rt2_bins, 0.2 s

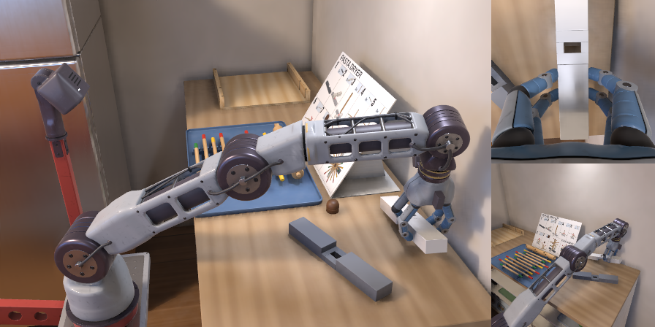R 1030 -132 69, 2 16 -99, 100 -6 1, 39, tips 18 -27 146, 18 28 146, -18 27 146, -18 -27 146. Camera 568 -958 722, 10 87 -48, 99 -13 -4

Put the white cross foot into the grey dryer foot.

0 128 128 128 128 128 128 207 128 128 128 128 128 128 128 128 128 128 128 128
